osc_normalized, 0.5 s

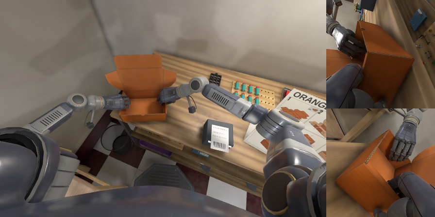R 488 33 35, 24 15 -96, -18 98 11, 10, tips 15 39 121, 20 64 124, 4 64 125, -12 63 122, -27 63 110. L 460 267 27, 58 -6 -81, -3 100 -9, 4, tips 15 -41 121, 21 -60 125, 4 -61 125, -13 -61 122, -28 -61 109. Base. Head 6 59. Camera 99 7 631, 51 5 -86, 10 -99 0

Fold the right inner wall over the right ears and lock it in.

[0.012, -0.020, -0.043, 0.188, -0.246, 0.059, 0.99, -0.012, -0.070, 0.046, 0.002, 0.031, 0.016, 0.002, 0.018, 0.009, -0.003, 0.006, 0.003, 0.000, 0.000, 0.000, 0.000, 0.002, -0.001, 0.000, 0.000, 0.000, 1.00, 0.000, 0.000, 0.000, 0.000, 0.000, 0.000, 0.000, 0.000, 0.000, 0.000, 0.000, 0.000, 0.000, 0.000, 0.000, 0.000, 0.000, 0.000, 0.000, 0.000]
